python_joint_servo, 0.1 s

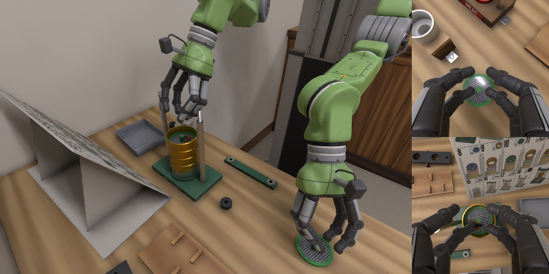R joints -25 -13 73 47 138 97 -95, 594 -22 209, 49 -2 -87, -1 -100 1, 40, tips 19 -39 147, 18 17 147, -18 17 147, -18 -17 147. L joints 6 -22 58 52 -1 -78 160, 537 335 61, 34 40 -85, 75 -66 0, 16, tips 19 16 146, 18 -16 147, -18 -16 147, -18 16 147. Torso joints 825. Camera 830 355 464, -51 -61 -60, -75 66 -3
right.servo_j([-0.431, -0.234, 1.277, 0.826, 2.405, 1.685, -1.661])
right.gripper.move(0.040)
right.move_thumb(0.019, -0.039, 0.147)
right.move_index(0.018, 0.017, 0.147)
right.move_middle(-0.018, 0.017, 0.147)
right.move_ring(-0.018, -0.017, 0.147)
left.servo_j([0.101, -0.379, 1.011, 0.912, -0.020, -1.359, 2.800])
left.gripper.move(0.016)
left.move_thumb(0.019, 0.016, 0.146)
left.move_index(0.018, -0.016, 0.147)
left.move_middle(-0.018, -0.016, 0.147)
left.move_ring(-0.018, 0.016, 0.147)
torso.move(0.825)

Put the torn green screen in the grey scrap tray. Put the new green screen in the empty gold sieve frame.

right.servo_j([-0.408, -0.248, 1.227, 0.860, 2.514, 1.548, -1.712])
right.gripper.move(0.028)
right.move_thumb(0.019, -0.027, 0.147)
right.move_index(0.018, 0.016, 0.147)
left.servo_j([0.101, -0.381, 1.011, 0.913, -0.020, -1.359, 2.799])
left.move_middle(-0.018, -0.017, 0.147)
